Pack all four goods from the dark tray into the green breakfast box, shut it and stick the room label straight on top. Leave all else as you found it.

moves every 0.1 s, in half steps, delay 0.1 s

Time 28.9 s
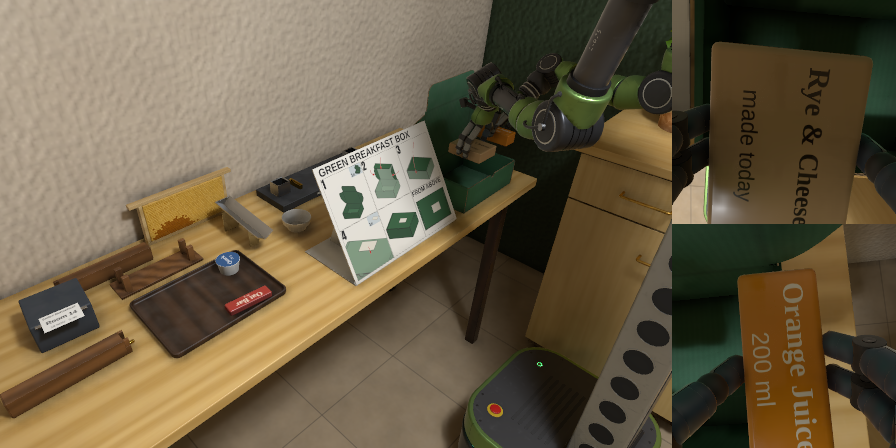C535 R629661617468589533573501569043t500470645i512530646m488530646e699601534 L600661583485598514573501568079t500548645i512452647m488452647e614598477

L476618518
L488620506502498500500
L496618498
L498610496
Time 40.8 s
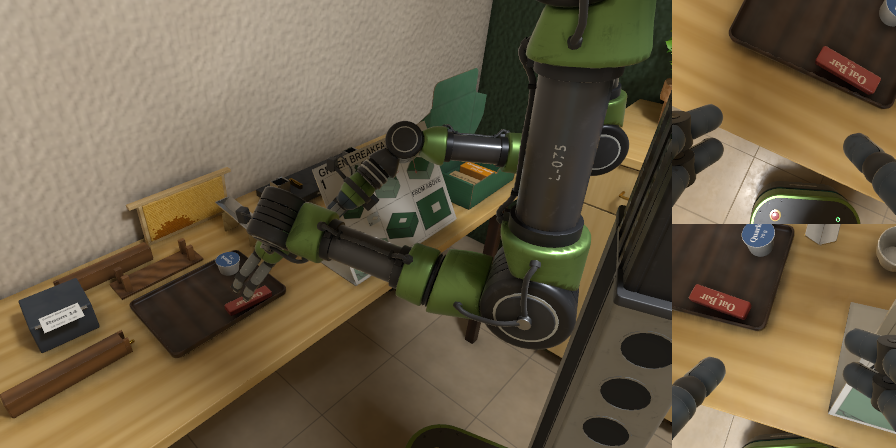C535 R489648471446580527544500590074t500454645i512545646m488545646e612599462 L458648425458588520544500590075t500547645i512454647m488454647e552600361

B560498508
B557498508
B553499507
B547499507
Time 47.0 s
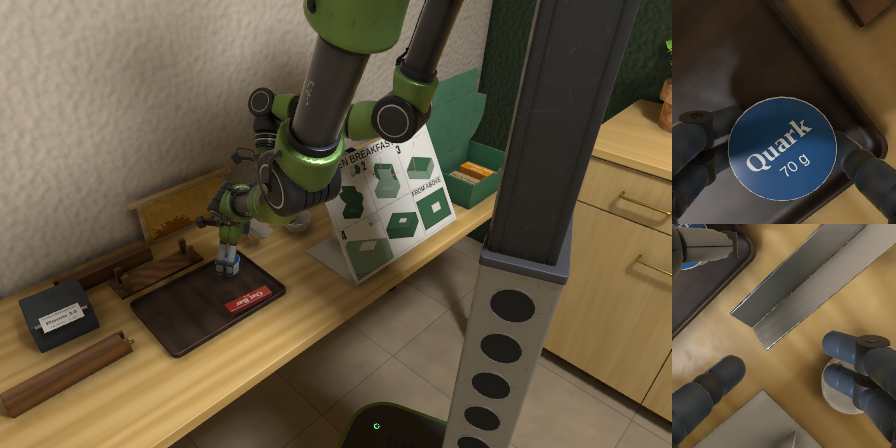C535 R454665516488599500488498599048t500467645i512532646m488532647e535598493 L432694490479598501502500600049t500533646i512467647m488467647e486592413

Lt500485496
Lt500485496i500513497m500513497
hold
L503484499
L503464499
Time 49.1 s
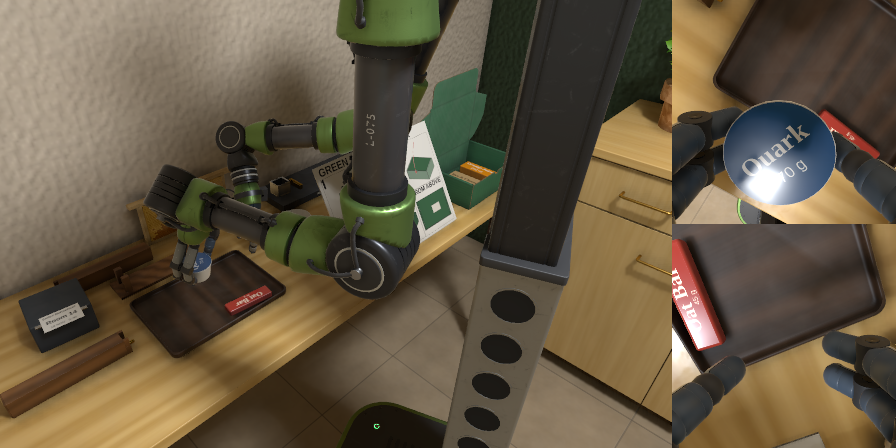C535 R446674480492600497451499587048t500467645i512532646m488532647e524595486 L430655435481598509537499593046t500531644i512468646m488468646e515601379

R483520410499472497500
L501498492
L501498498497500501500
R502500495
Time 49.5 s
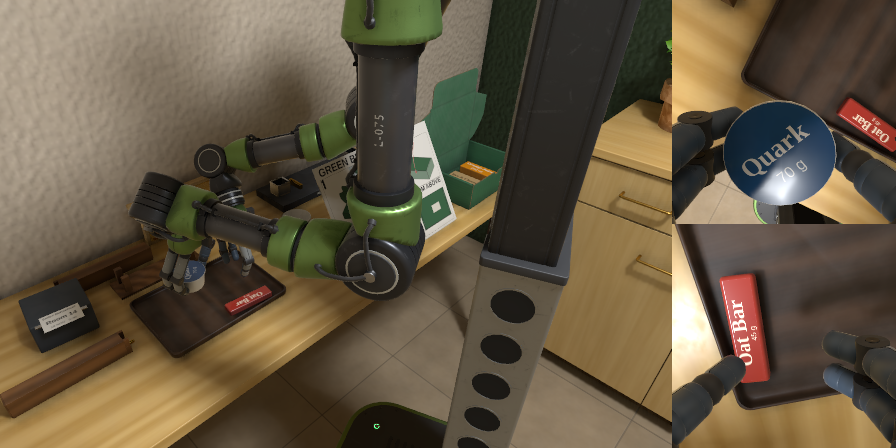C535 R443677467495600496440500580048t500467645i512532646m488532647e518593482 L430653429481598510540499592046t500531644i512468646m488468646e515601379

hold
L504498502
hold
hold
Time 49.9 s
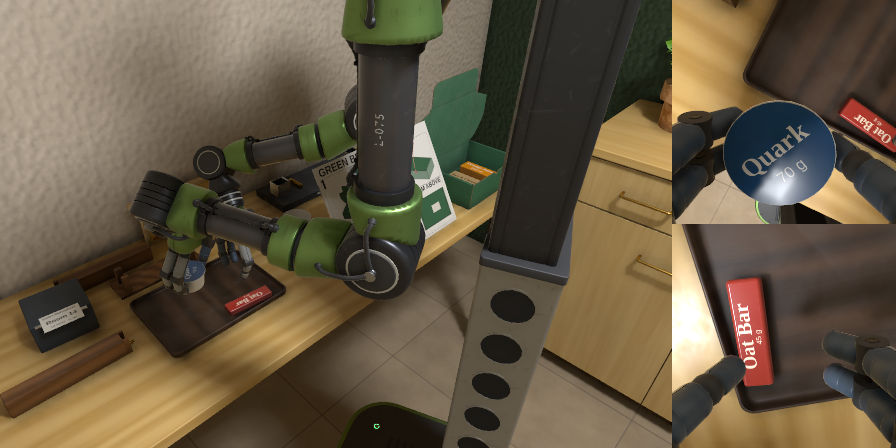C535 R443677466494600495439500579048t500467645i512532646m488532647e517593482 L430653429481598509540500592046t500531644i512468646m488468646e515601379

hold
L504498502
R504498502
hold
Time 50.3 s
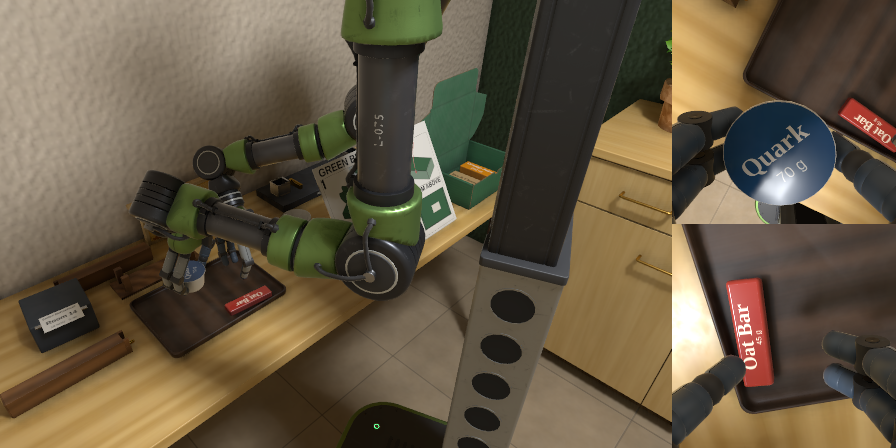C535 R443677466495600495439500579048t500467645i512532646m488532647e517593482 L430653430481598509540500592046t500531644i512468646m488468646e515601379

hold
hold
hold
R502526501
R502550501
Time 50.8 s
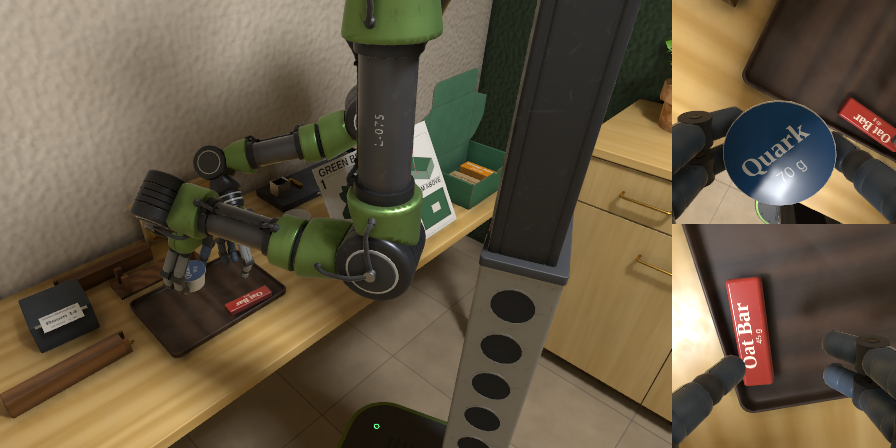C535 R443678466495600495439500579048t500467645i512532646m488532647e517593482 L430653430481598509540500592046t500531644i512468646m488468646e516601379

R502570501
R502574501
R502568501
R502556501
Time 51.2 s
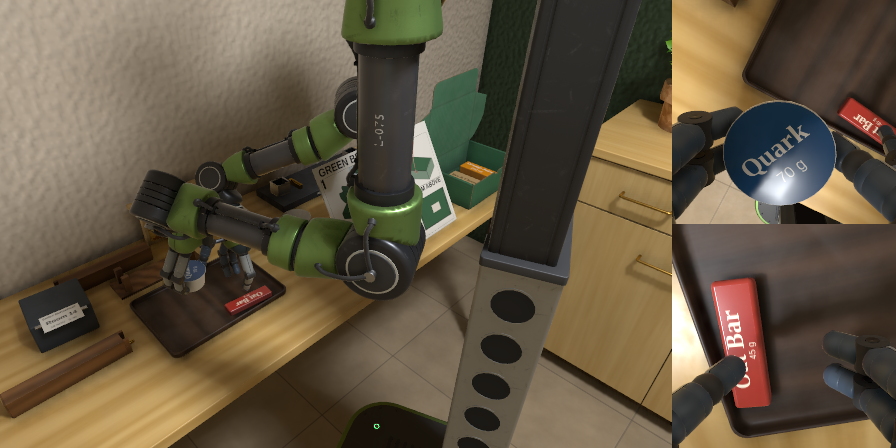C535 R443689466495600495439500579048t500467645i512532646m488532647e510589482 L430653430481598509540500592046t500531644i512468646m488468646e515601379

R496536509
R489518519
R483510530501500503500
R481508533502500505500
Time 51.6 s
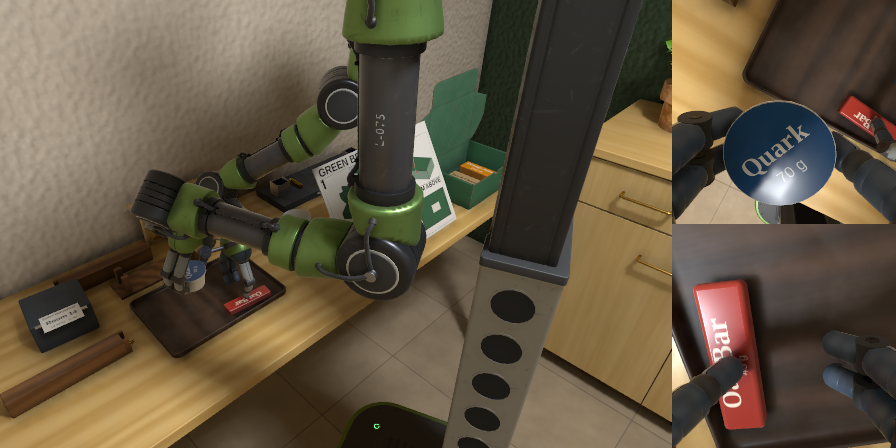C535 R442692468495600494439501579051t500464645i512532646m488532647e502584483 L431653429481598509540500592046t500531644i512468646m488468646e516600379

R486498527503500503500t500503501
R494488515504500502500
R507476494t500505501
R521462477t500504500
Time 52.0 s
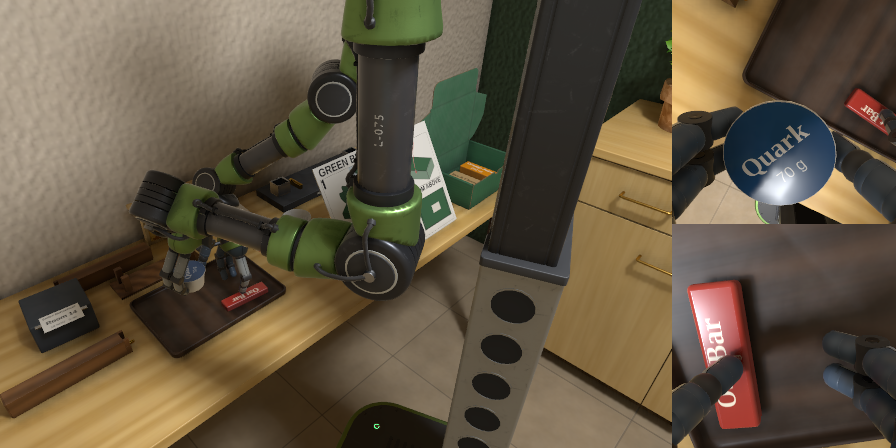C535 R440692471495600495439501579049t500466646i512532646m488532647e500583485 L430653430481598509540500592046t500531644i512468646m488468646e515601379

R535452461t500501500
R542450453t500499500
R534462462500500500500
hold
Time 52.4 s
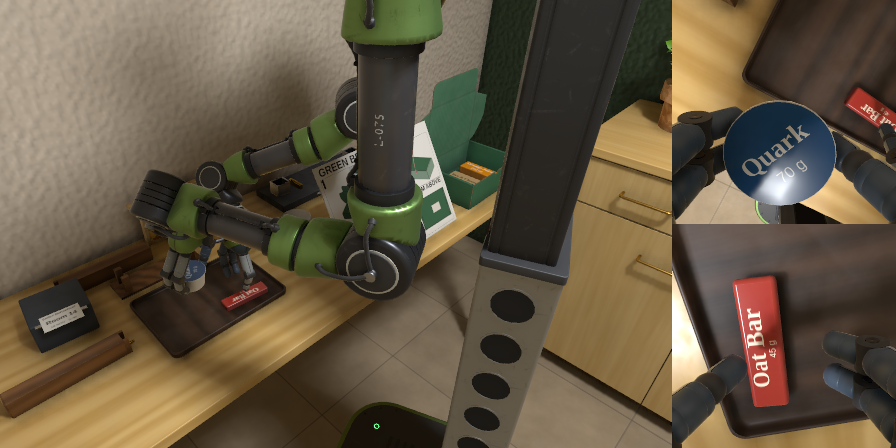C535 R445685465494600496439500579048t500467646i512532646m488532647e516592482 L431653430481598509540500592046t500531644i512468646m488468646e516601379

hold
hold
hold
hold
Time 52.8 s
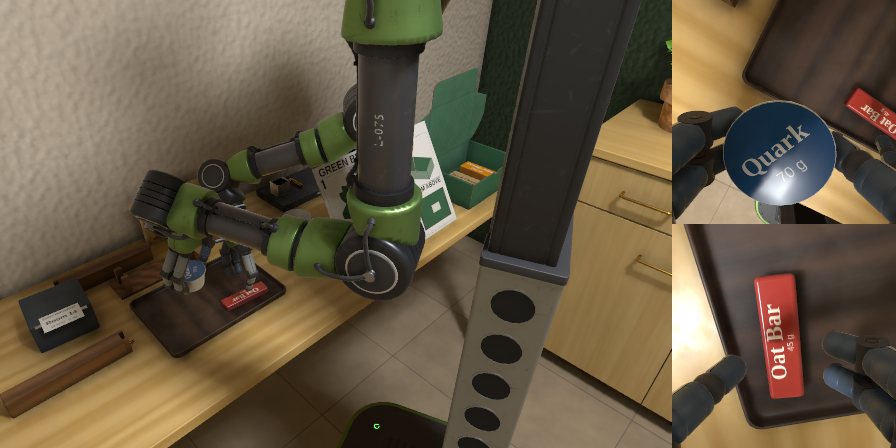C535 R445684464494600496439500579048t500467646i512532646m488532647e517593481 L430653430481598509540500592046t500531644i512468646m488468646e515601379

hold
hold
hold
R503498499
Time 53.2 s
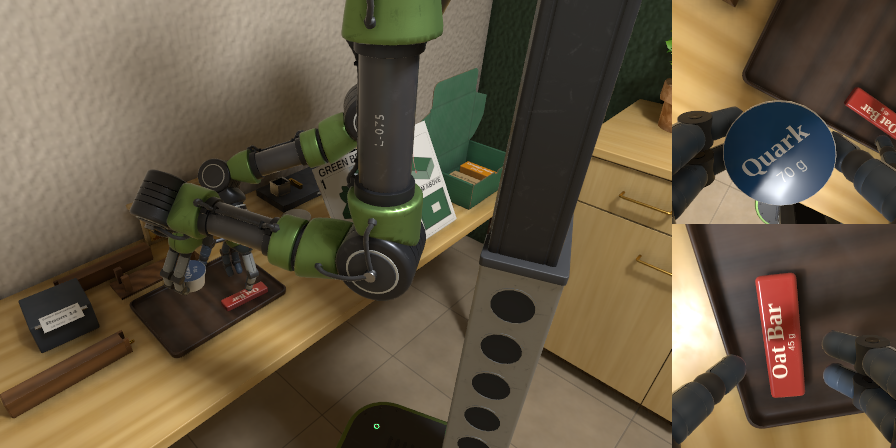C535 R446684464494600496439500579048t500467646i512532646m488532647e517593481 L430653430481598509540500592046t500531644i512468646m488468646e516601379

hold
hold
Lt500487498
hold
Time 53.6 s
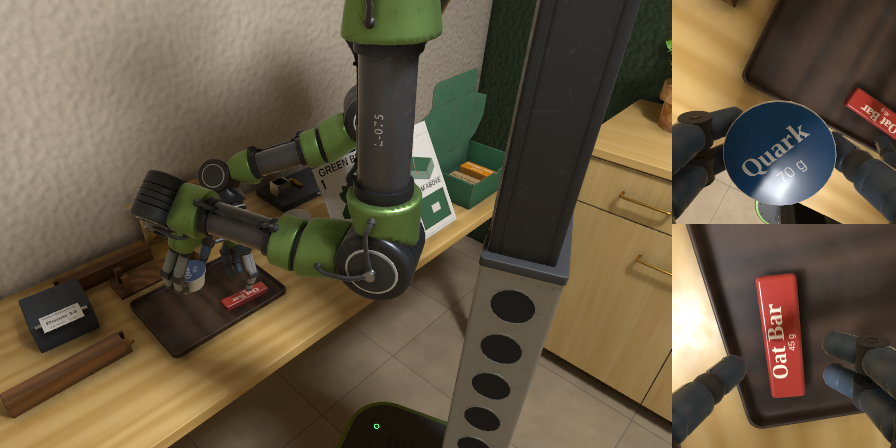C535 R446683463494600496439500579048t500467646i512532646m488532647e517593481 L430653430481598509540500592046t500531644i512468646m488468646e515601379

hold
R502522501
R502542501
R502554501
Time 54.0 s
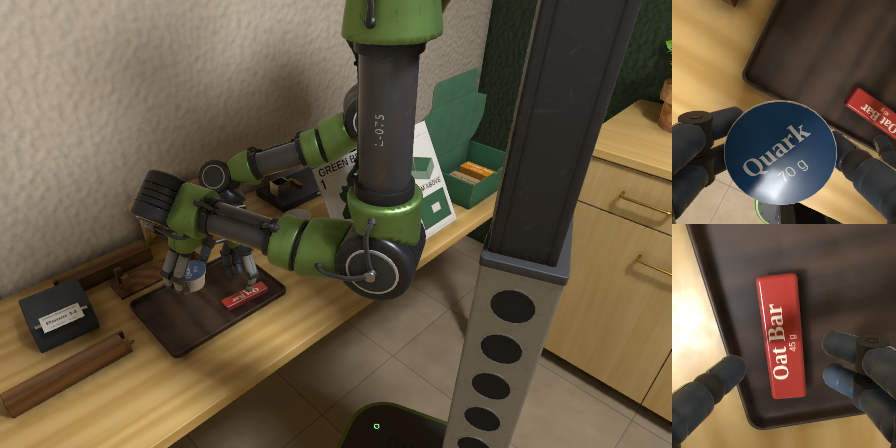C535 R446686463495600496439500579048t500467646i512532646m488532647e516592481 L430653430481598509540500592046t500531645i512468646m488468646e516601379

R502552501
R502546501
R502540501
R504526500
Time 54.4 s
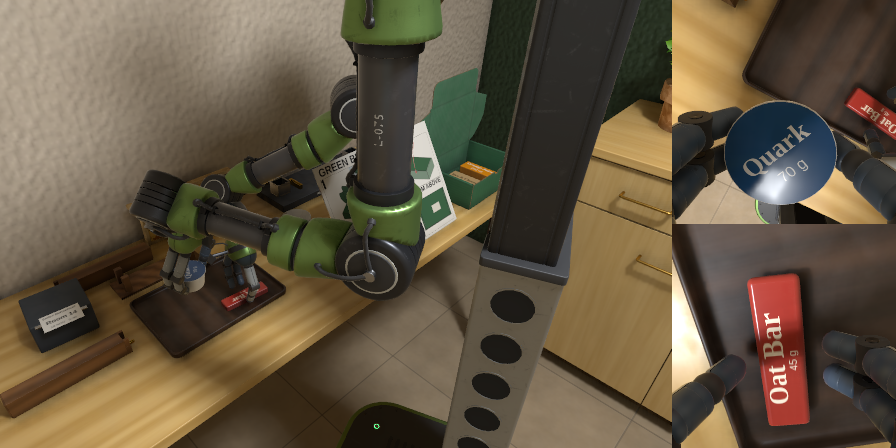C535 R446694464495600496439500579048t500467646i512532646m488532647e509589481 L430653430481598509540500592046t500531645i512468646m488468646e515601379

R504514500
hold
Rt500505500i500496501m500495500
Rt500513500i500489501m500488500
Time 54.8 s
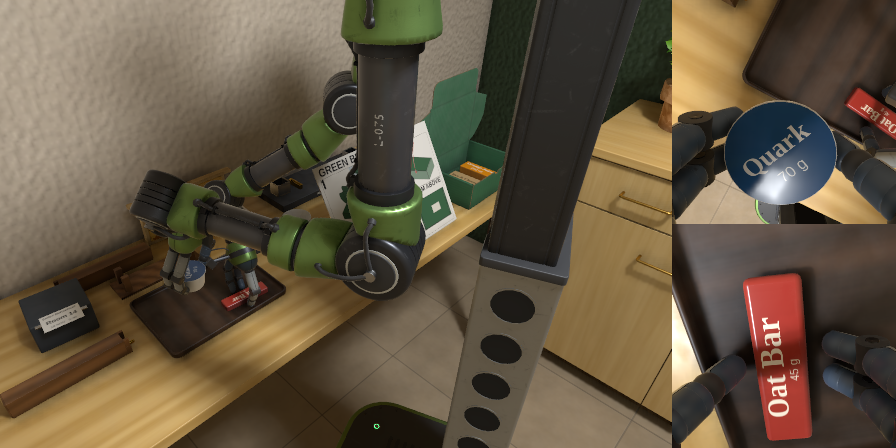C535 R446696464494600496439500579046t500468646i512531646m488532647e507588481 L430653430481598509540500592046t500531645i512468646m488468646e516601379

Rt500513499i500488500m500487499
Rt500512500i500487500m500487500
Rt500502500i500498500m500499500
Rt500507497i500495498m500496498
Rt500513494i500491496m500492497
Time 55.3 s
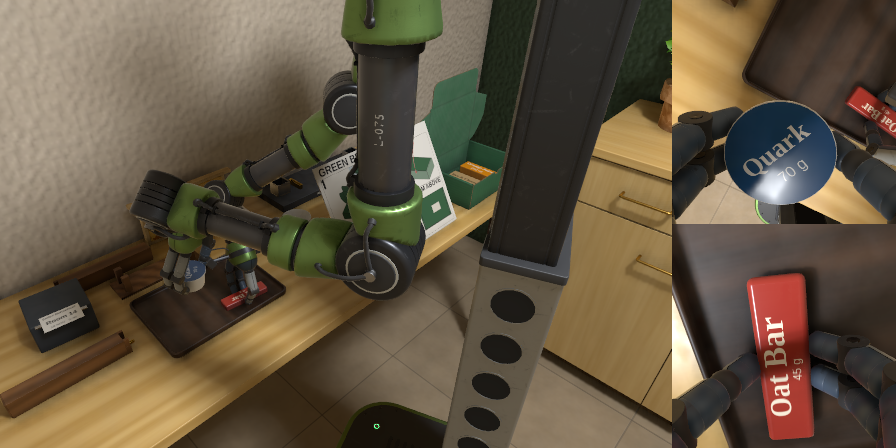C535 R446696464494600496439500579029t500477647i512523648m488523647e507588481 L430653430481598509540500592046t500531645i512468646m488468646e515601379

Rt500516493i500487495m500488496
hold
Rt500514495
hold
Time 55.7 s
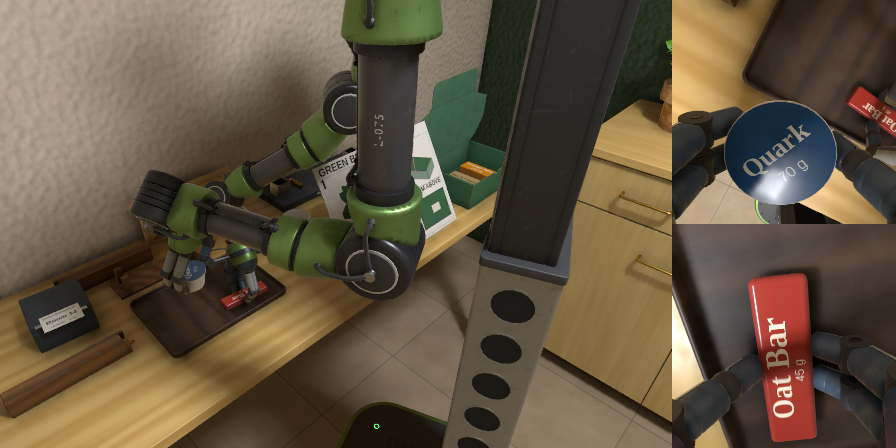C535 R446696464494600496439500579027t500479645i512523647m488523646e507588481 L430653430481598509540500592046t500531645i512468646m488468646e515601379

R505488498
R505470498
R503440499
R500416500
R504404506500504500500
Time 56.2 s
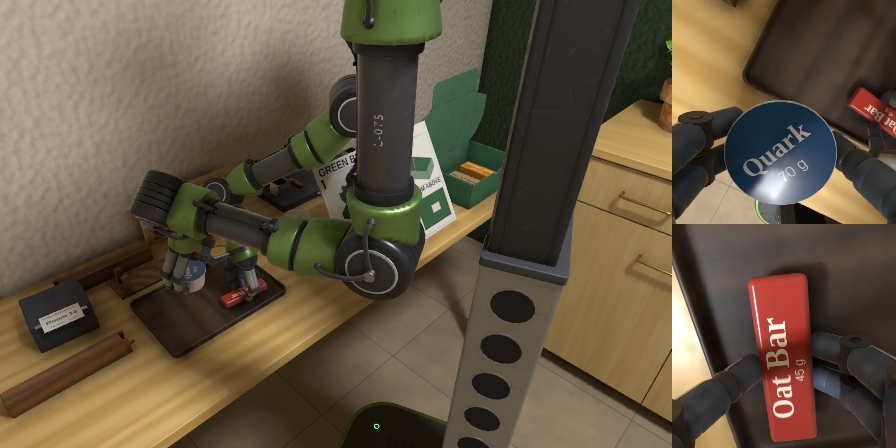C535 R446691463494600496439500579027t500479645i512523647m488523646e514591481 L430653430481598509540500592046t500531645i512468646m488468646e516601379

R508404512500510500500
R511416520500520500500
R514428528500528500500
R517440536500536500500
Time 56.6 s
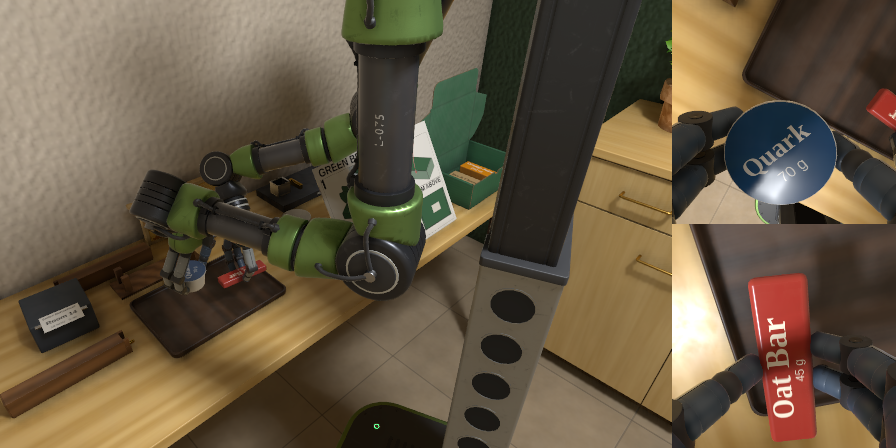C535 R447677465494600496444500583027t500479645i512523647m488523646e524595482 L430653430481598509540500592046t500531645i512468646m488468646e515601379

R519450541500542500500
R522456545500546500500
R521460546500548500500
R522464549500548500500
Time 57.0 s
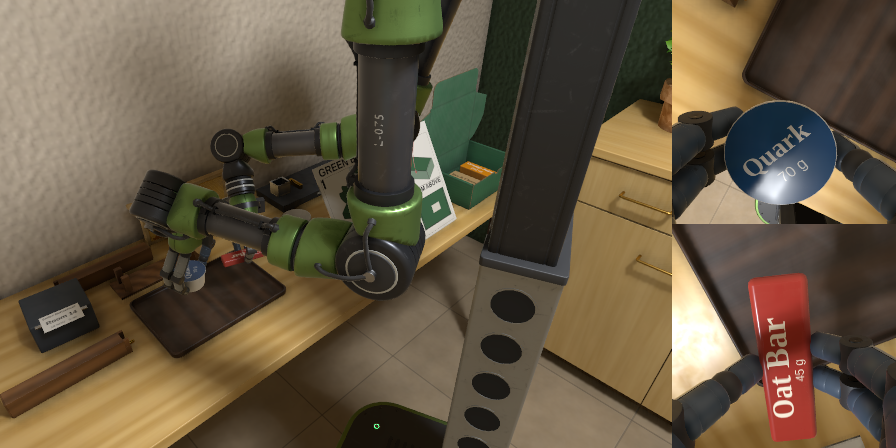C535 R449669471493600497463500593027t500479645i512523647m488523646e533598484 L430653430481598509540500592046t500531645i512468646m488468646e515601379

R522464549500550500500
R522466549500550500500
R520464548500550500500
R520464548500550500500
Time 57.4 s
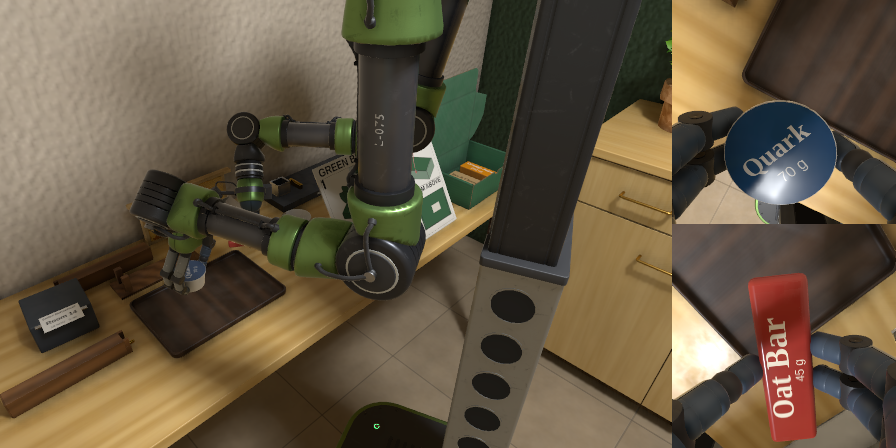C535 R452664479493600499489500599027t500479645i512523647m488523646e540600484 L430653430481598509540500592046t500531645i512468646m488468646e515601379

R522464549500550500500
R522464549500550500500
R523466547500548500500
R522464549502548501500
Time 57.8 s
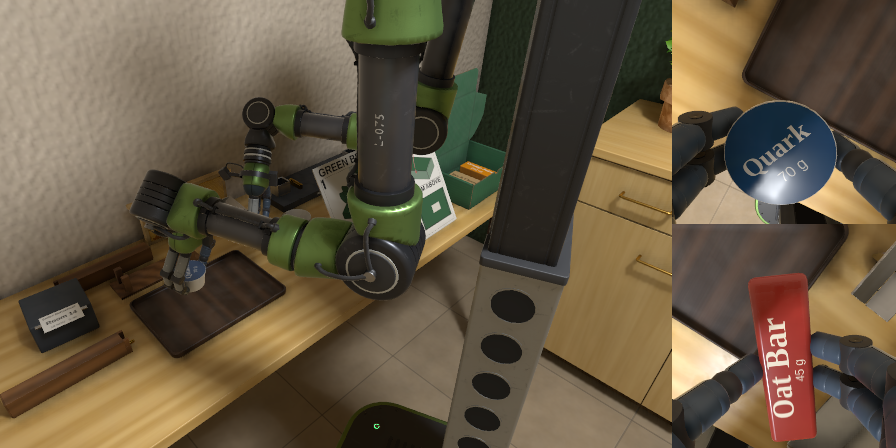C535 R455658487493600501516501599027t500479645i512523647m488523646e547600484 L430653430481598509540500592046t500531645i512468646m488468646e515601379

R522466545502546501500
R516474533502536501500
hold
hold
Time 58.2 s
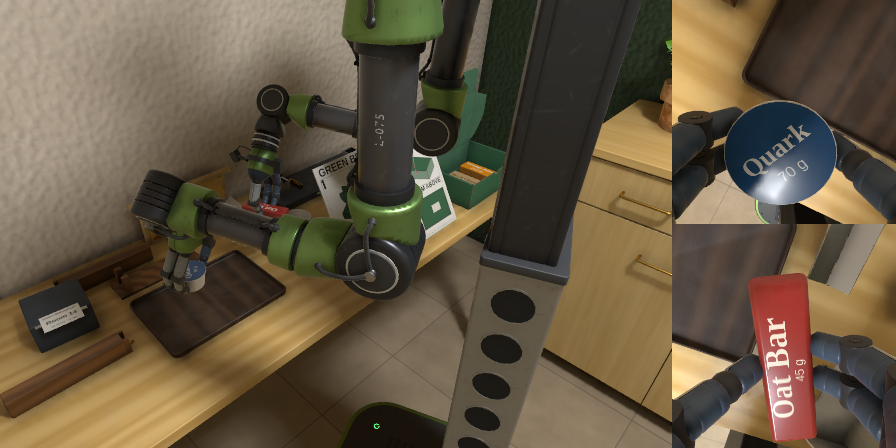C535 R458654493493600503538500592027t500480645i512523647m488523646e551601483 L430653430481598509540500592046t500531645i512468646m488468646e515601379

hold
hold
hold
B497501500
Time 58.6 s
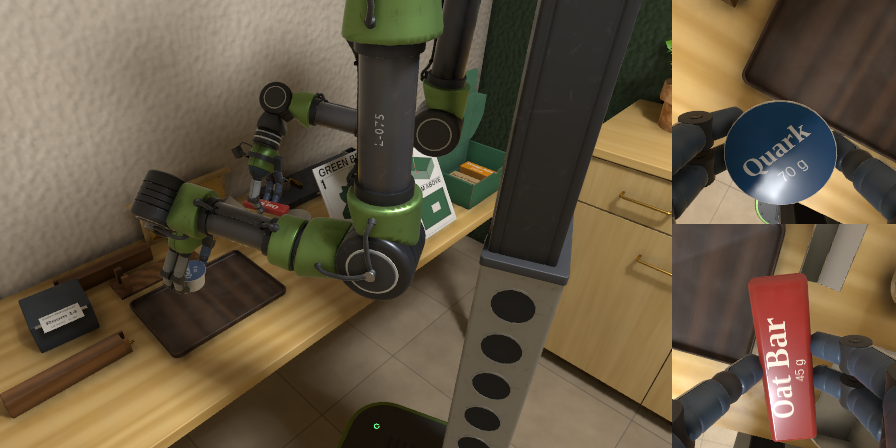C535 R458653494493600503540500592027t500479645i512523647m488523646e552601483 L430653430481598509540500592046t500531645i512468646m488468646e515601379

B489502500
Rt500513496i500486495 B477505499
B464507498
B453510498
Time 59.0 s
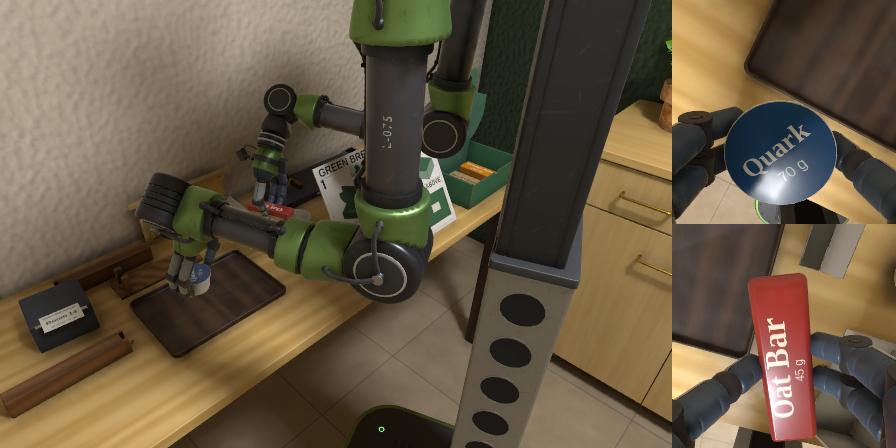C535 R465654490494600503540500591027t500479645i512523646m488523646e559601478 L436654426481598508540500592046t500531645i512468646m488468646e523601374

R509494493 B444511498
B439512498
B436513498
B435513498
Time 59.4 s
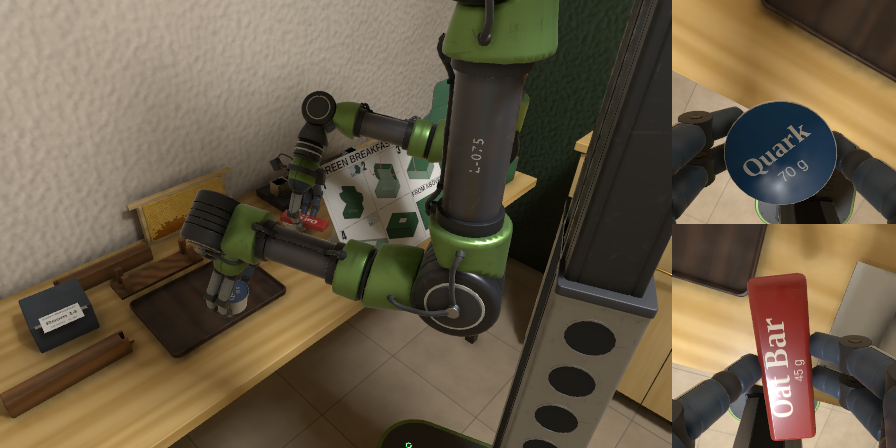C535 R487653475493600503541500591027t500479645i512522646m488523646e580601463 L459653411481598509541500591046t500531645i512468646m488468646e543601360

B437513498
B441512498
B448511498
B457509498
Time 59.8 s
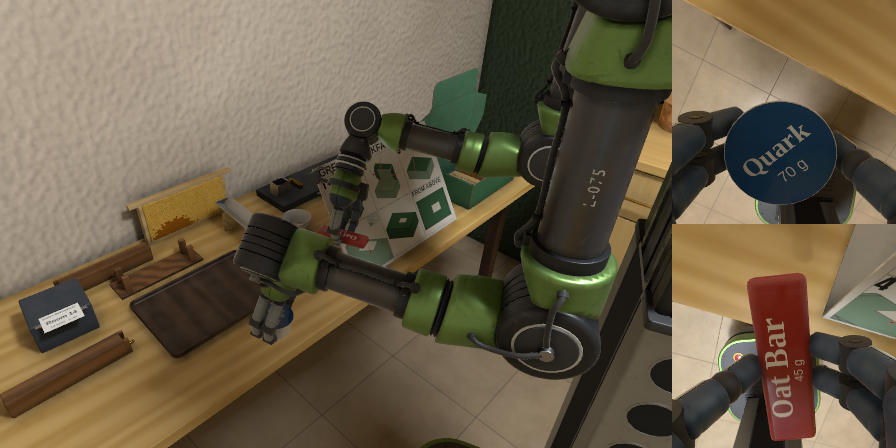C535 R508653460493600503541500591027t500479645i512522646m488523646e600601449 L479653397481598509541500591046t500531645i512468646m488468646e563601345

B469506499
B481503499
hold
B500495497
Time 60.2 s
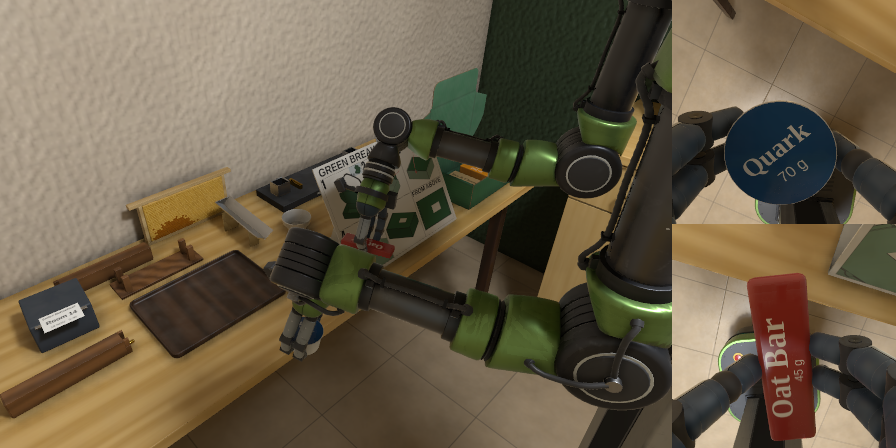C535 R516653455493600503542500591027t500479645i512522646m488523646e608601443 L487653391481598509541500591046t500531645i512468646m488468646e570601340

B502487493
B501477489
R509498506498500499500 B500469484
B500461480
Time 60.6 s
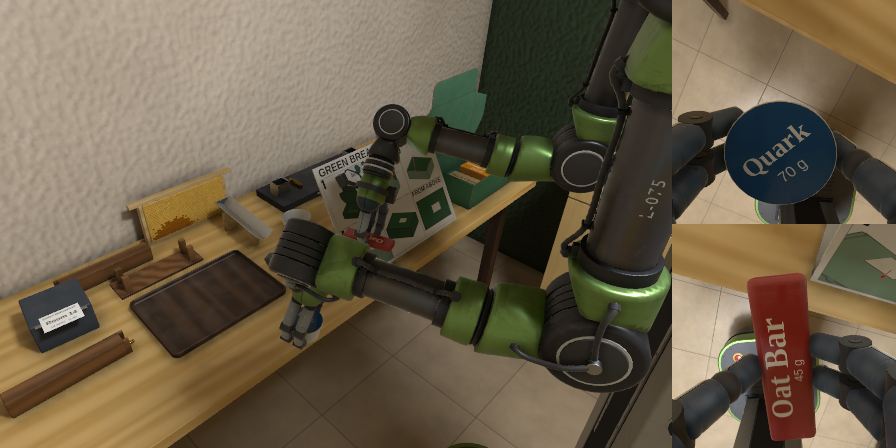C535 R519654465494600504544499590027t500479645i512522646m488523646e613601451 L489654403482598510544499590046t500531645i512468646m488468646e572601349

B500454476
B501448473
B501442470
B501438468
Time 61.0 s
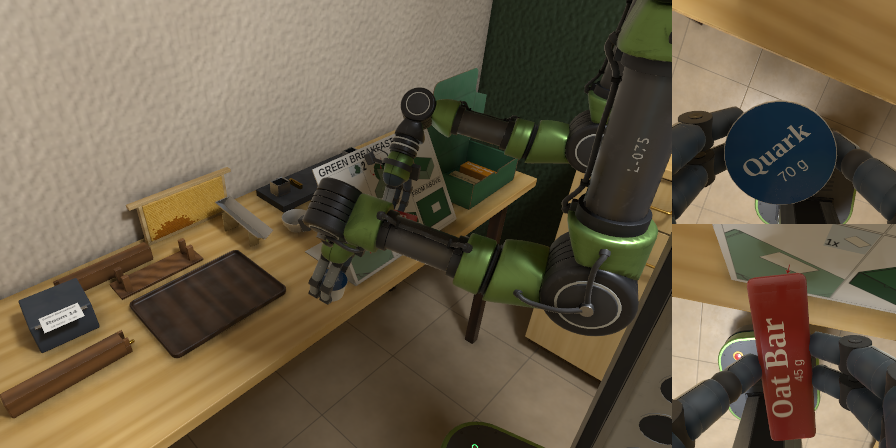C535 R536653491495600503551500586027t500479645i512522646m488523646e627601469 L500653431482598511551500586046t500531645i512468646m488468646e579601371

B500434466
B500431465
B500429464
B500429463
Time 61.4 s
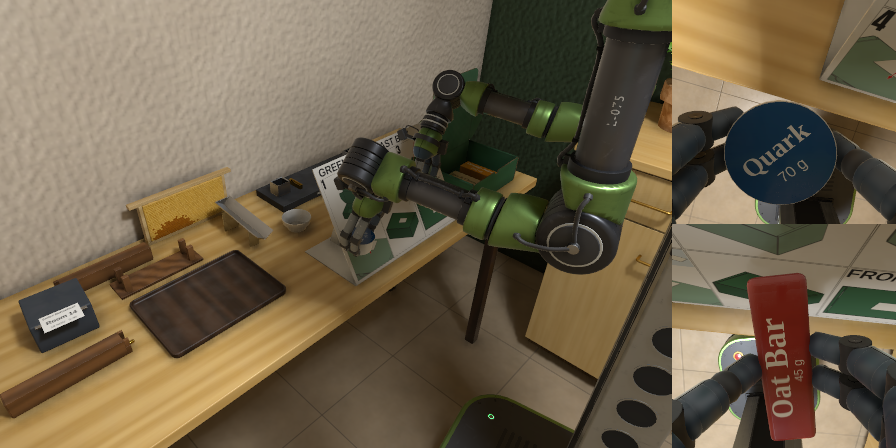C535 R560653524495600504560500580027t500479645i512522646m488523646e648601492 L518653467483598513559500581046t500531645i512468646m488468646e590601399

B500430463
B500432465
B501435467
B501439469
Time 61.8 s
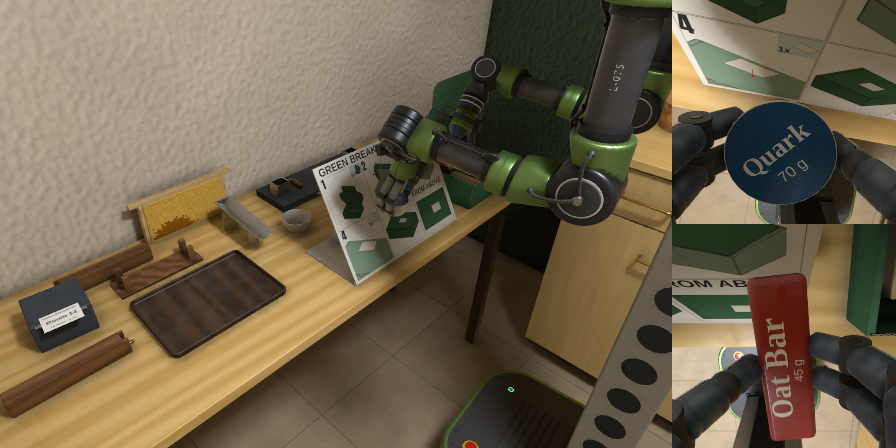C535 R584654551495600504567500575027t500479645i512522646m488523646e666601509 L537653498484598514566500575046t500531645i512468646m488468646e601601420

B500444471
B500450474
B501456477
B501464481
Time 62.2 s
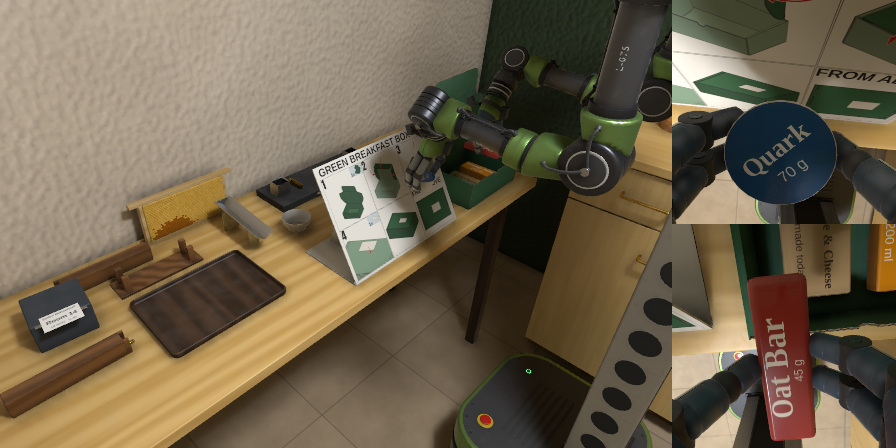C535 R610653574495600504573500568027t500479645i512522646m488523646e691601527 L559653526485598515573500569046t500531645i512468646m488468646e617601446

B500472485
B500480490
B501489494
hold
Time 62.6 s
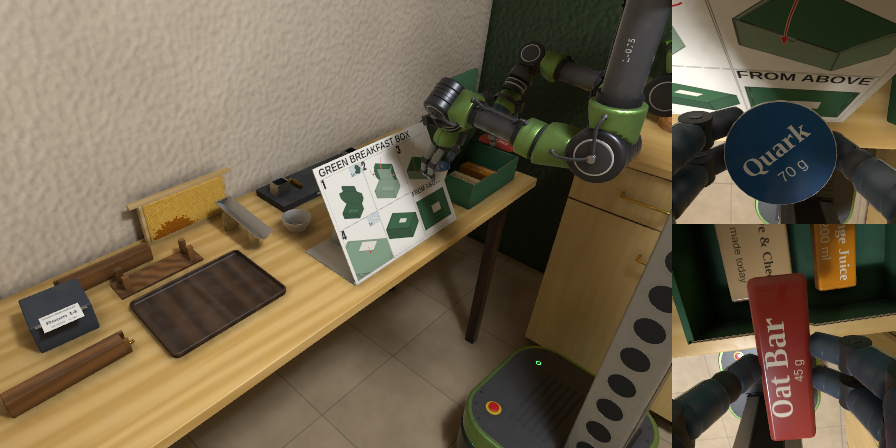C535 R620653583496600505575500566027t500479645i512522646m488523646e699601533 L567653536486598516575500566046t500531645i512468646m488468646e622601454

hold
hold
hold
Lt500486497
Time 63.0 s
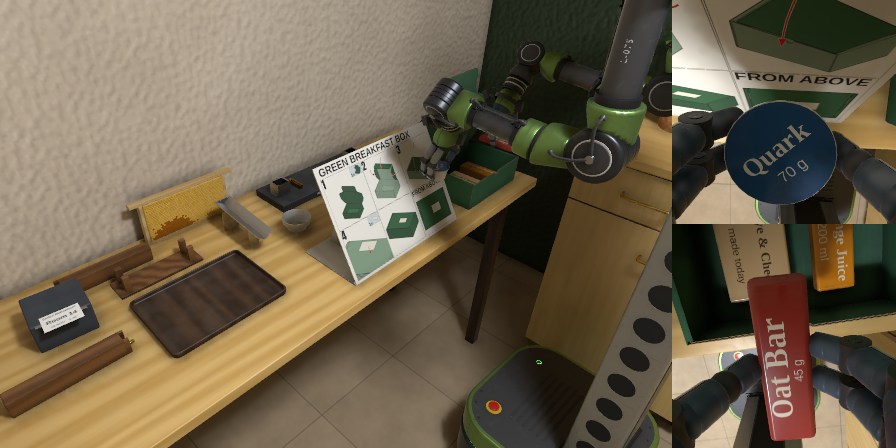C535 R619653582496600505575500566027t500479645i512522646m488523646e699601533 L566653536486598516575500566046t500531645i512468646m488468646e622601454

hold
hold
hold
hold
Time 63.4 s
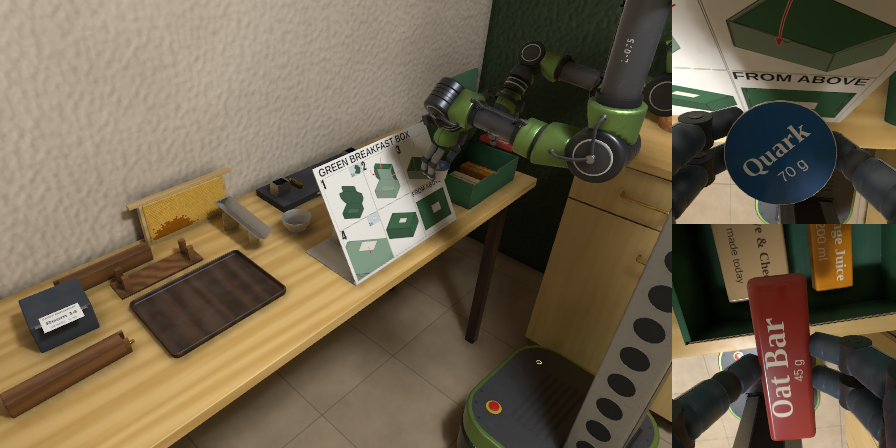C535 R619653582496600505575500566027t500479645i512522646m488523646e699601533 L567653536486598516575500566046t500531645i512468646m488468646e622601454

R513506534500498500500 L531496527
R528514571500496500500 L564492558500498500500
R541520605 L592490585
R545522621500496500500 L603490595500496500500
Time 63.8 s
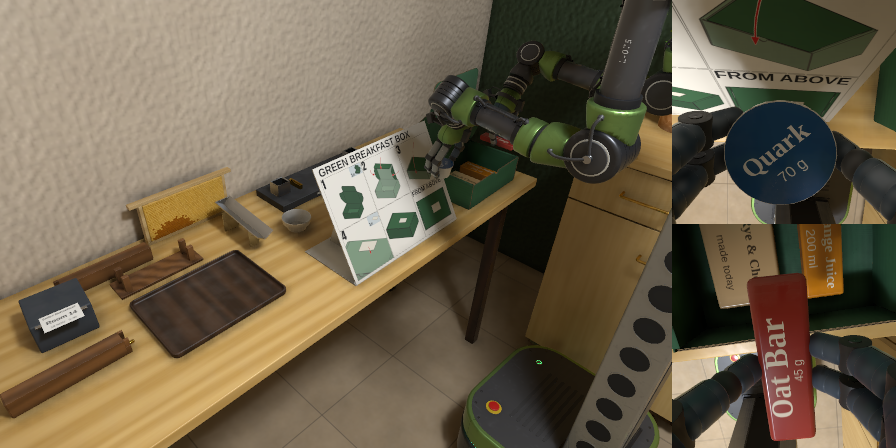C535 R622655590496600505574500567027t500479645i512522646m488523646e696600536 L573653542486598516575500566046t500531645i512468646m488468646e621601454

R547522625502496500500 L607490599
R547522623502494500500 L607488599502496500500
R547522621502494500500 L607488597502496500500
R545520613502494500500 L607490595
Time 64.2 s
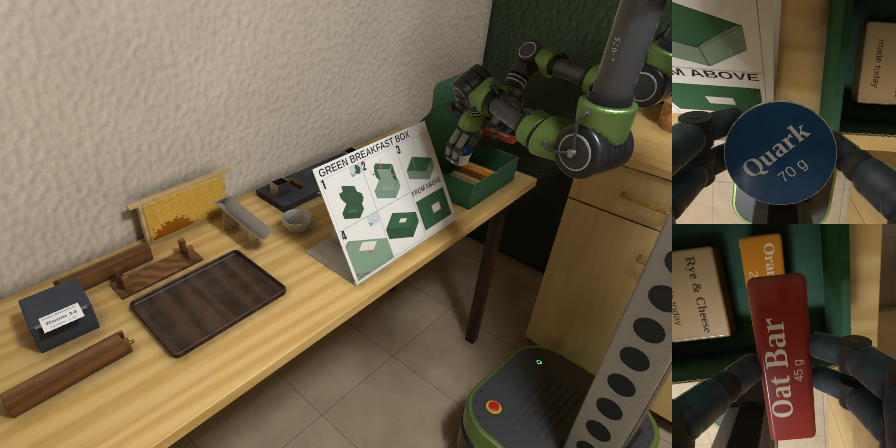C535 R629659610495600505573500569027t500479645i512522646m488523646e691599546 L589651558485598515573501568046t500531645i512468646m488468646e618601458

R534514583 L607490597502496498500
R521506547 L603492597
L583502596
L557516590502498500500
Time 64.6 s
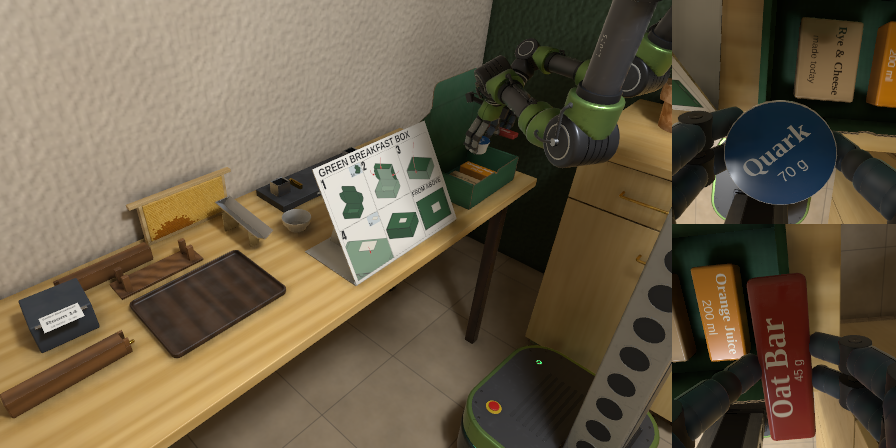C535 R633661621495600505571500570027t500479645i512522646m488523646e689597554 L605651574485598515572501569046t500531645i512468646m488468646e616600468

L516538586
L480560579
L458578569
L452592555
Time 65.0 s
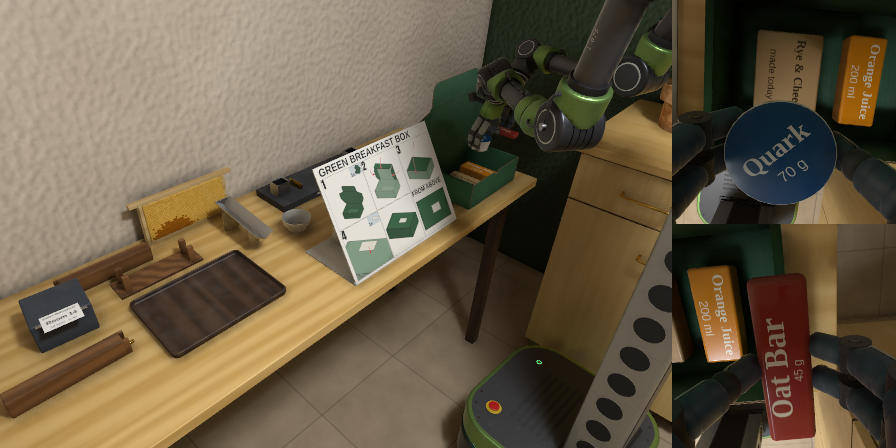C535 R633661621495600505571500570027t500479645i512522646m488523646e689597554 L605659587485598515572501570046t500531645i512468646m488468646e614598481

L463600537
L475606521
L488604506
L494596500
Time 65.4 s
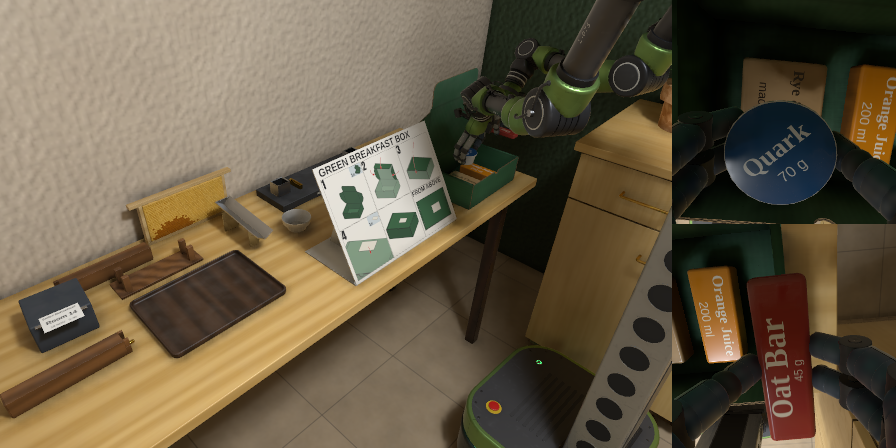C535 R633661621495600505571500570027t500479645i512522646m488523646e689597554 L600675592485598515572500570046t500531645i512468646m488468646e612595490

L498576496
R500498498 L498556496t500489498i500509499m500509499
L500534496t500496500i500503500m500503500
Lt500501500i500499500m500499500
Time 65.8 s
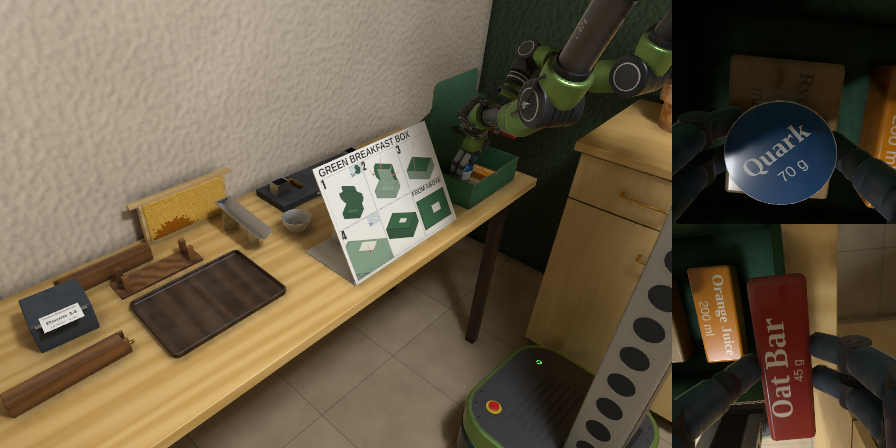C535 R633661621495600505571500570027t500479645i512522646m488523646e689597554 L600685592485598515572500570047t500531645i512468647m488468647e611593495

Lt500502500i500498500m500498500
Lt500503500i500497500m500497500
Lt500504500i500496500m500496500
Lt500510500i500492500m500492500
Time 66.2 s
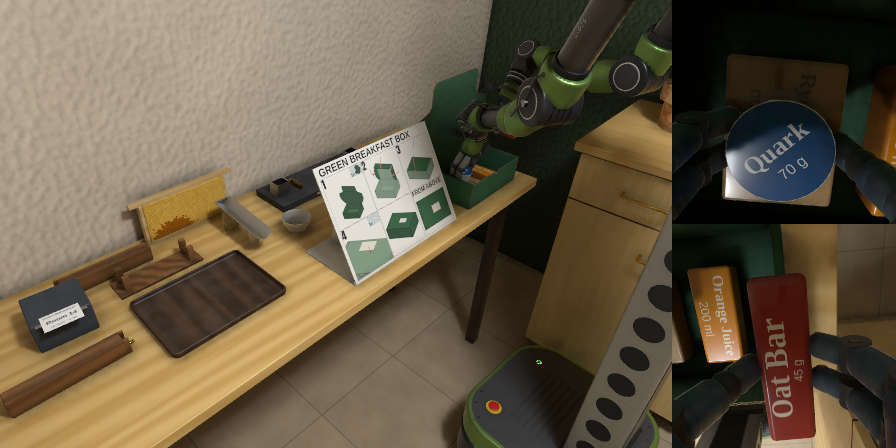C535 R633661621495600505571500570027t500479645i512522646m488523646e689597554 L600686592485598515572500570053t500535646i512465647m488465647e611593495

hold
Li500496500m500496500
Lt500502500
L500496498
L500480498
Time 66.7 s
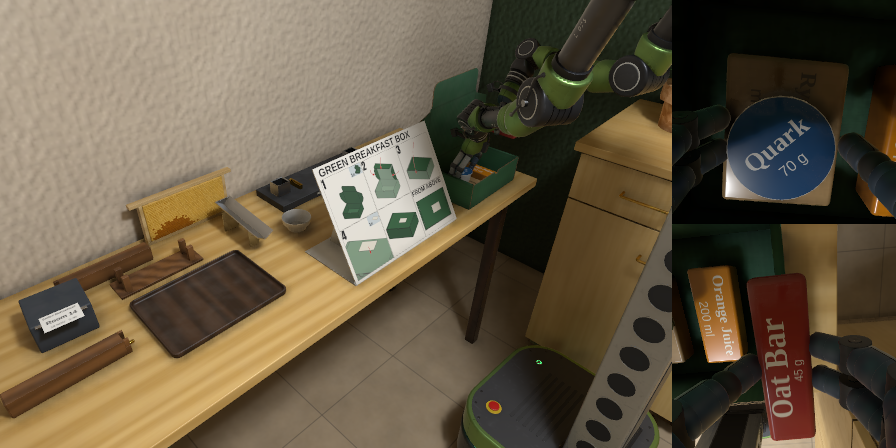C535 R633661621495600505571500570027t500479645i512522646m488523646e689597554 L600686592485598515572500570068t500543646i512459647m488459647e611593495

L500458496
L502422496
L506392492
L517376480
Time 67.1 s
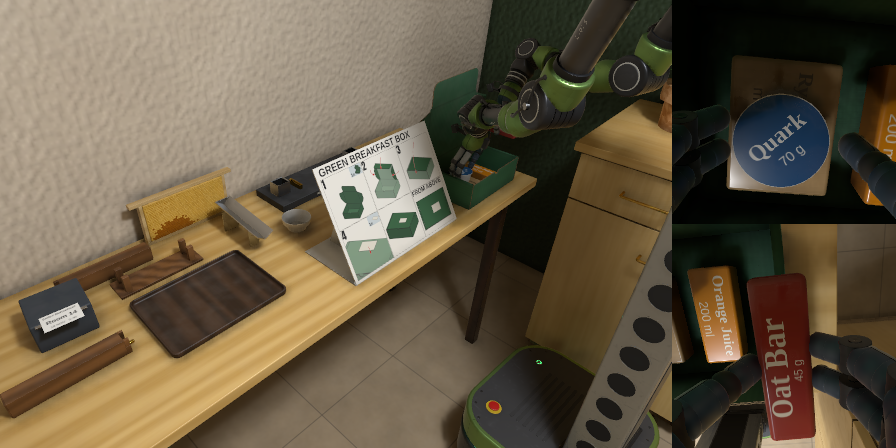C535 R633661621495600505571500570027t500479645i512522646m488523646e689597554 L600679592485598515572500570068t500543646i512459647m488459647e612595490

R494500492 L533374463
R467506469 L547382449
R436514442 L550388441500502498500t500499500i500501500m500501500
R418528426 L530398445500508496500
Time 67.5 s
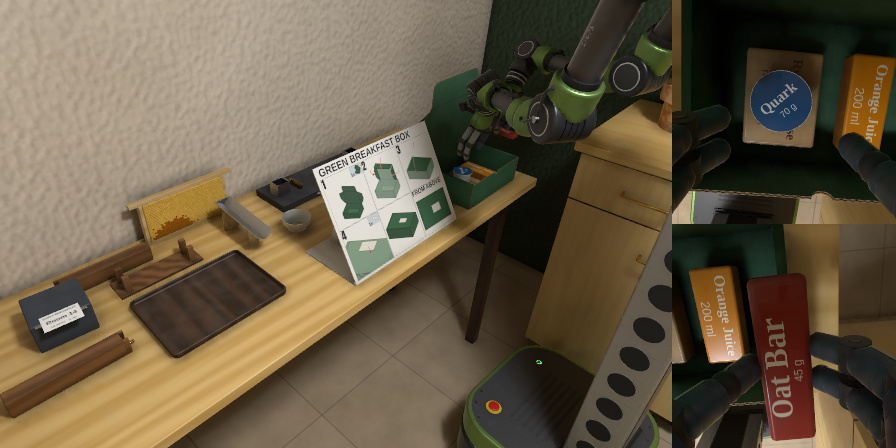C535 R631662619495600505571500570027t500479645i512522646m488523646e688597553 L605660587485598516572500570068t500543646i512459647m488459647e615598479

R420544428 L499406458504516494500
R440566446 L457414477506528492500
R463586467 L422422496508536490500
R482598485 L396426509510544490500
